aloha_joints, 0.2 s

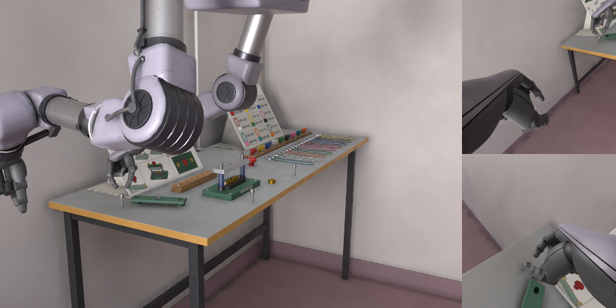R joints 11 -5 69 15 -47 -25, 521 -179 70, -3 8 -100, 94 33 0, 9, tips 15 28 124, 22 62 125, 5 44 73, -11 40 65, -27 38 59. L joints -23 22 119 31 -57 -4, 353 300 181, -4 -14 -99, -97 26 0, 15, tips 15 -25 124, 22 -67 126, 5 -44 74, -11 -40 66, -27 -38 59. Torso joints 674. Base. Camera -472 890 496, 48 -85 -23, -87 -50 0
[-0.398, 0.390, 2.069, 0.547, -1.003, -0.078, 0.16, 0.015, -0.025, 0.124, 0.022, -0.067, 0.126, 0.005, -0.044, 0.074, -0.011, -0.040, 0.066, -0.027, -0.038, 0.059, 0.196, -0.080, 1.204, 0.263, -0.828, -0.436, 0.10, 0.015, 0.028, 0.124, 0.022, 0.062, 0.125, 0.005, 0.044, 0.073, -0.011, 0.040, 0.065, -0.027, 0.038, 0.059, 0.674, 0.000, 0.000, 0.000]

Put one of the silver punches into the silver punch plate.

[-0.398, 0.391, 2.069, 0.547, -1.002, -0.077, 0.16, 0.015, -0.026, 0.124, 0.023, -0.067, 0.126, 0.005, -0.044, 0.074, -0.011, -0.040, 0.066, -0.027, -0.038, 0.059, 0.207, -0.080, 1.167, 0.269, -0.802, -0.444, 0.14, 0.016, 0.027, 0.124, 0.022, 0.066, 0.126, 0.005, 0.044, 0.075, -0.011, 0.040, 0.066, -0.027, 0.038, 0.059, 0.674, 0.000, 0.000, 0.000]
